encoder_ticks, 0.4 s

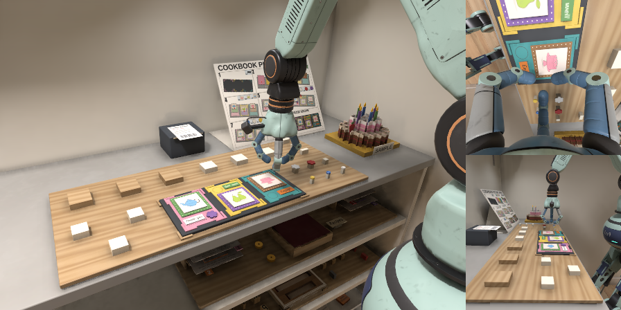R joints 16 26 118 5 29 29, 394 -120 80, 0 1 -100, 65 -76 -1, 29, tips 0 -22 133, 19 11 132, -20 11 132. Torso joints 280. Base. Camera -33 477 460, 63 -64 -44, -71 -71 2
2234,2346,3392,2106,2375,2380,29,0,-22,133,19,11,132,-20,11,132,280,0,0,2048

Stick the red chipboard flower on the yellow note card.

2366,2386,3322,2117,2411,2424,29,0,-22,133,19,11,132,-20,12,132,280,0,0,2048
